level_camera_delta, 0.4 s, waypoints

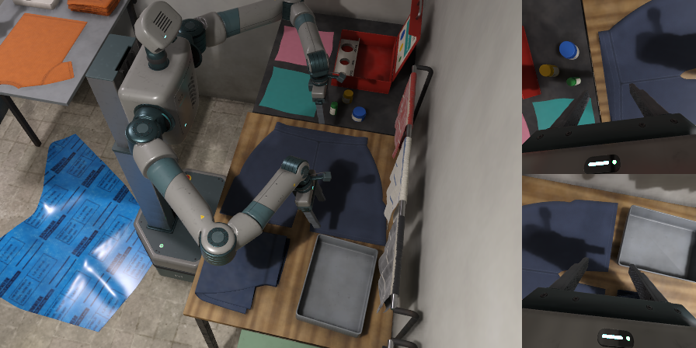R 168 1484 802, 35 93 -8, -22 0 -98, 97. L 218 1482 1257, 17 98 -4, -22 0 -98, 97. Base. Camera 2436, -2 84 54, 100 2 0

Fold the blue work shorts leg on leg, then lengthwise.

R570530489500500496482 L552532489499500498482 B500500500
